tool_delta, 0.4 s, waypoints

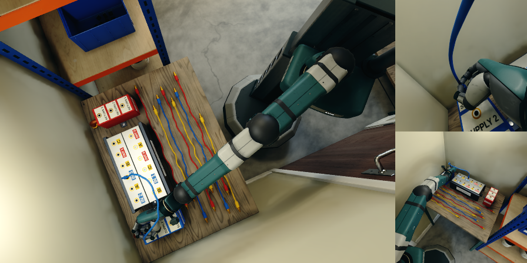R -206 904 -290, -18 31 -93, -98 1 20, 0, tips 18 38 105, 19 53 106, 6 44 64. Base. Camera 1032, -1 99 12, 100 1 0

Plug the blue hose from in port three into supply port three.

R501499499500500501516t499486503i497515501m500499507 B500500500
